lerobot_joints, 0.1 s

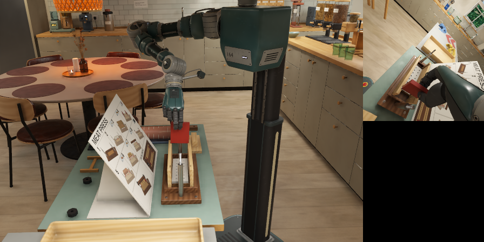R joints 79 54 -111 139 39 -51 43, 338 -44 168, -1 -7 -100, 55 83 -6, 8, tips 15 35 123, 23 57 125, 7 57 125, -10 43 56, -22 42 51. Torso joints 810. Base. Camera 913 835 622, -52 -77 -38, -82 57 -2
{"j1.pos": 79.4, "j2.pos": 54.3, "j3.pos": -110.7, "j4.pos": 138.8, "j5.pos": 38.7, "j6.pos": -50.7, "j7.pos": 43.1, "grip.pos": 8, "thumb_x.pos": 14.9, "thumb_y.pos": 34.5, "thumb_z.pos": 123.4, "index_x.pos": 23.0, "index_y.pos": 57.0, "index_z.pos": 124.7, "middle_x.pos": 6.6, "middle_y.pos": 57.1, "middle_z.pos": 124.9, "ring_x.pos": -9.9, "ring_y.pos": 43.0, "ring_z.pos": 55.6, "little_x.pos": -21.8, "little_y.pos": 41.7, "little_z.pos": 50.7, "t1.pos": 809.9, "forward.pos": 0.0, "left.pos": 0.0, "turn_left.pos": 0.0}

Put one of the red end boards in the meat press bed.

{"j1.pos": 79.7, "j2.pos": 55.0, "j3.pos": -111.2, "j4.pos": 137.0, "j5.pos": 41.7, "j6.pos": -47.6, "j7.pos": 41.0, "grip.pos": 0, "thumb_x.pos": 15.4, "thumb_y.pos": 45.9, "thumb_z.pos": 119.6, "index_x.pos": 21.9, "index_y.pos": 50.5, "index_z.pos": 122.2, "middle_x.pos": 6.0, "middle_y.pos": 50.4, "middle_z.pos": 121.9, "ring_x.pos": -10.0, "ring_y.pos": 43.3, "ring_z.pos": 55.4, "little_x.pos": -21.4, "little_y.pos": 41.7, "little_z.pos": 50.7, "t1.pos": 809.9, "forward.pos": 0.0, "left.pos": 0.0, "turn_left.pos": 0.0}
